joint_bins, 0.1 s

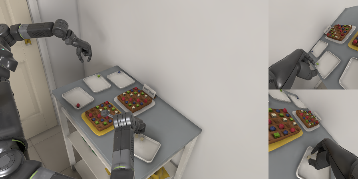R joints 97 53 -90 112 -109 59 -144, 506 -161 42, -1 0 -100, 88 48 0, 8, tips 15 31 125, 16 64 125, 6 44 74, -10 40 66, -21 39 60. L joints 139 70 -117 108 91 -66 27, 491 337 175, 0 0 -100, -99 17 0, 9, tips 15 -30 125, 15 -64 126, 7 -44 74, -10 -40 66, -21 -39 60. Torso joints 235. Base. Camera 145 -672 827, 44 63 -63, 85 -53 6

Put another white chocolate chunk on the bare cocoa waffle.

128 128 128 128 128 128 128 19 128 128 128 128 128 128 128 128 128 128 128 128 128 128 128 128 128 128 128 128 128 128 23 128 128 128 128 128 128 128 128 128 128 128 128 128 128 128 128 128 128 128
